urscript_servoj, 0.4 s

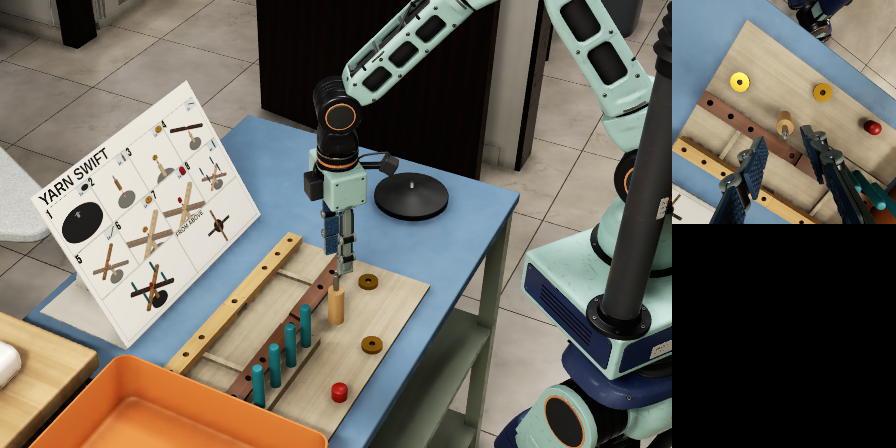R joints -33 33 27 108 -20 45 -15, 305 379 159, 0 -1 -100, -100 8 0, 44. Torso joints 404. Base. Camera -788 954 1191, 70 -36 -62, -46 -89 1
servoj([-0.5734, 0.5680, 0.4681, 1.8775, -0.3530, 0.7890, -0.2627])
rq_move(174)
set_torso([0.404])
set_base([0.000, 0.000, 0.0000])

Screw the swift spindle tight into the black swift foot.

servoj([-0.5814, 0.5868, 0.4587, 1.8750, -0.3620, 0.7683, -0.2526])
